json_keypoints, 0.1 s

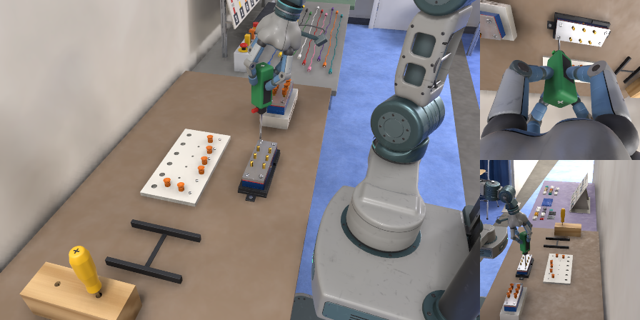R 389 -242 245, 28 8 -96, 51 83 22, 36, tips 0 -28 156, 28 0 157, 0 27 157, -27 0 156. Base. Camera 164 562 654, 26 -73 -63, -94 -33 -1
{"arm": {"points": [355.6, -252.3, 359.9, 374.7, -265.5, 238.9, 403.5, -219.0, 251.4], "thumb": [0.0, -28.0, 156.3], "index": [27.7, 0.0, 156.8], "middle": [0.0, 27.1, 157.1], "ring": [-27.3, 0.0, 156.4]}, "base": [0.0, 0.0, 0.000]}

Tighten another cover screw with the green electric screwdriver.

{"arm": {"points": [355.3, -251.9, 355.7, 378.3, -259.1, 236.3, 399.5, -224.7, 245.5], "thumb": [0.0, -1.0, 141.4], "index": [-15.3, -3.0, 126.8], "middle": [1.0, -13.9, 130.1], "ring": [13.7, -3.0, 128.4]}}
